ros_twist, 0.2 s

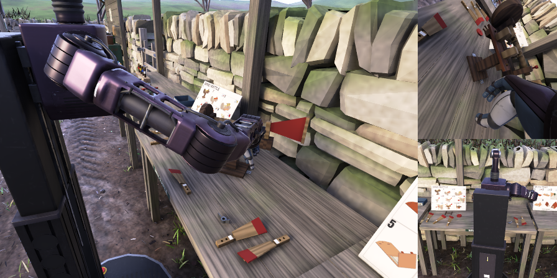R 544 -92 173, 25 -16 -95, 28 96 -8, 32, tips 13 17 104, 20 62 105, 6 62 105, -8 34 56, -18 33 50. Base. Camera 159 -709 617, 31 84 -44, 94 -33 3

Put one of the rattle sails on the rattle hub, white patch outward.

twist: {linear: {x: -0.144, y: -0.172, z: -0.095}, angular: {x: 0.12, y: 0.32, z: 0.45}}
gripper: {position: 0.032}
thumb: {thumb_x: 0.000, thumb_y: 0.000, thumb_z: 0.000}
index: {index_x: 0.000, index_y: 0.000, index_z: 0.000}
middle: {middle_x: 0.000, middle_y: 0.000, middle_z: 0.000}
ring: {ring_x: 0.000, ring_y: 0.000, ring_z: 0.000}
little: {little_x: 0.000, little_y: 0.000, little_z: 0.000}
cmd_vel: {linear: {x: 0.000, y: 0.000}, angular: {z: 0.00}}
